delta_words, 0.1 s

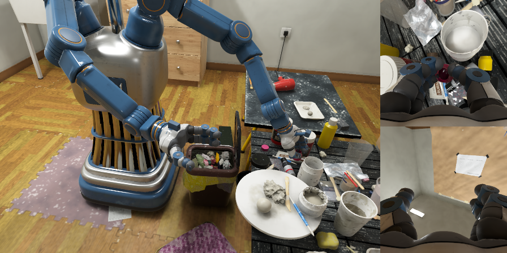R 33 437 499, 82 0 -57, 57 0 82, 100, tips 0 -62 116, 15 61 117, -15 61 118. L 443 681 774, 59 79 -16, -54 23 -81, 10, tips 0 18 115, 15 -9 113, -17 -20 117. Camera 777, 1 59 81, 100 -1 0

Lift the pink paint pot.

R right 0 close 1t500500500i500500500m501500499 L left 11 up 28 away 2 close 10t500492496i500500500m505510495
